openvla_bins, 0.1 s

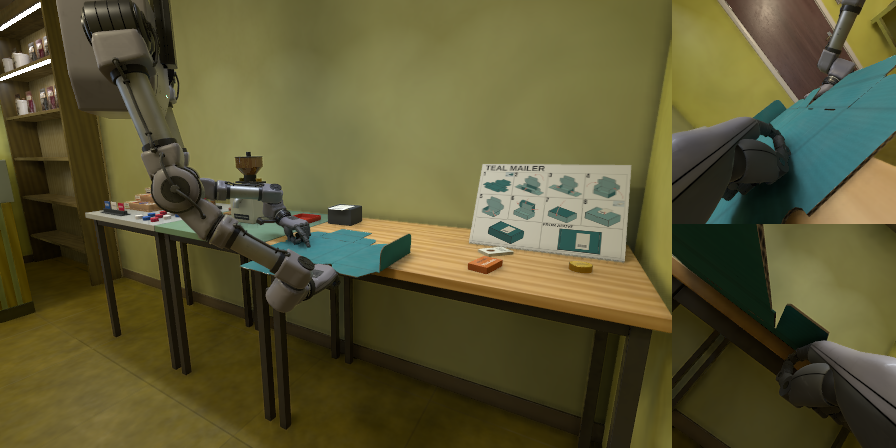R -25 192 1012, 36 59 72, 36 -80 48, 0, tips 33 78 95, 26 110 121, 5 40 64, -11 38 59, -27 36 54. L -125 90 1232, 32 94 -12, -63 31 71, 0, tips 32 -79 92, 26 -109 121, 5 -41 64, -11 -37 59, -27 -36 54. Base. Camera 1110, -2 -98 -21

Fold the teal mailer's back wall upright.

129 120 126 125 122 128 0 128 128 128 128 128 128 128 128 128 128 128 128 128 128 128 128 128 128 128 128 128 0 128 128 128 128 128 128 128 128 128 128 128 128 128 128 128 128 128 128
